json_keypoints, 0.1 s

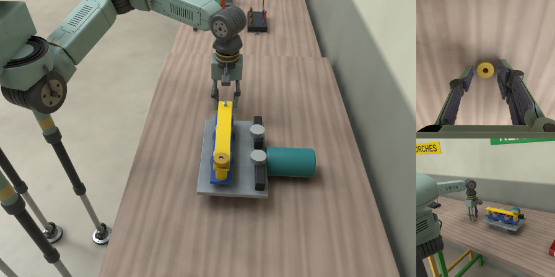R 696 146 34, 0 0 -100, -100 0 0, 44. Base. Camera 708 -646 670, -6 70 -71, 100 7 -1
{"arm": {"points": [695.8, 145.9, 153.5, 727.6, 146.0, 33.5, 663.8, 146.3, 33.5]}, "base": [0.0, 0.0, 0.000]}

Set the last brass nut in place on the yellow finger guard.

{"arm": {"points": [695.8, 145.9, 144.5, 727.6, 146.0, 24.5, 663.8, 146.3, 24.5]}, "base": [0.0, 0.2, 0.000]}
